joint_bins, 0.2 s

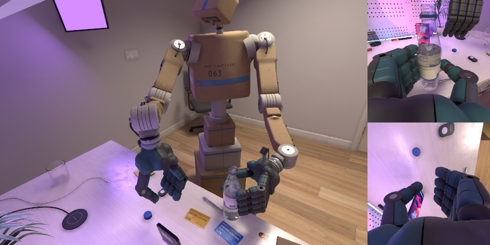R joints 53 28 54 28 -102 -120, 684 -364 151, 8 5 -100, -49 87 1, 31, tips 0 -30 180, 43 26 183, 14 26 183, -14 26 183, -43 26 183. L joints 41 -3 41 88 -51 -7, 701 -120 113, 41 -89 -17, -91 -42 0, 52, tips 0 41 179, 43 -37 183, 14 -37 183, -14 -37 183, -43 -37 183. Torso joints 507. Camera 1176 -299 639, -90 5 -44, 9 99 -8

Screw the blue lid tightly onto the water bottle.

121 132 117 125 137 100 54 128 123 129 128 131 128 128 131 128 128 131 128 128 131 128 128 128 128 128 128 128 61 128 128 128 128 128 128 128 128 128 128 128 128 128 128 128 128
